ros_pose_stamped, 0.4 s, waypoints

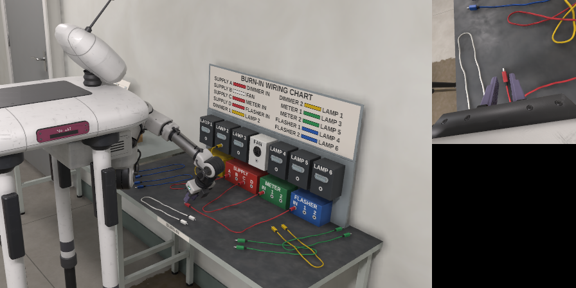R 598 73 42, -1 59 -81, 100 1 -1, 25. Camera -460 -1277 922, 62 70 -35, 76 -65 4
pose: {position: {x: 0.5979, y: 0.0730, z: 0.0415}, orientation: {x: -0.668, y: -0.677, z: -0.214, w: 0.222}}
gripper: {position: 0.0246}

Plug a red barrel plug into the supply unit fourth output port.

pose: {position: {x: 0.5988, y: 0.0781, z: 0.0209}, orientation: {x: -0.667, y: -0.678, z: -0.217, w: 0.219}}
